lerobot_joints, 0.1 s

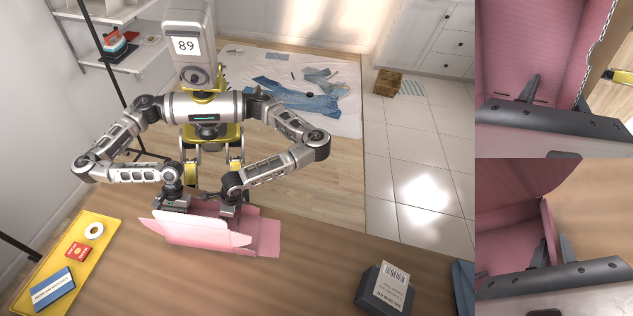R joints 79 36 -84 122 -125 96 93, 434 -115 27, 45 -8 -89, -18 -98 0, 24. L joints 100 32 -105 109 -82 71 -27, 396 69 15, -2 -13 -99, -98 19 0, 53. Torso joints 246. Base. Camera 834 91 850, -65 3 -76, 5 100 0
{"right_j1.pos": 79.3, "right_j2.pos": 36.2, "right_j3.pos": -84.3, "right_j4.pos": 122.0, "right_j5.pos": -124.7, "right_j6.pos": 96.3, "right_j7.pos": 93.2, "right_grip.pos": 22, "left_j1.pos": 100.1, "left_j2.pos": 32.0, "left_j3.pos": -105.4, "left_j4.pos": 108.5, "left_j5.pos": -81.5, "left_j6.pos": 70.9, "left_j7.pos": -26.9, "left_grip.pos": 48, "t1.pos": 245.6, "forward.pos": 0.0, "left.pos": 0.0, "turn_left.pos": 0.0}

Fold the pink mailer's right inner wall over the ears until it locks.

{"right_j1.pos": 80.9, "right_j2.pos": 37.1, "right_j3.pos": -81.4, "right_j4.pos": 124.7, "right_j5.pos": -121.7, "right_j6.pos": 97.9, "right_j7.pos": 94.3, "right_grip.pos": 22, "left_j1.pos": 98.2, "left_j2.pos": 31.3, "left_j3.pos": -106.4, "left_j4.pos": 106.7, "left_j5.pos": -80.7, "left_j6.pos": 70.8, "left_j7.pos": -28.3, "left_grip.pos": 49, "t1.pos": 244.9, "forward.pos": -0.1, "left.pos": 0.0, "turn_left.pos": 0.0}
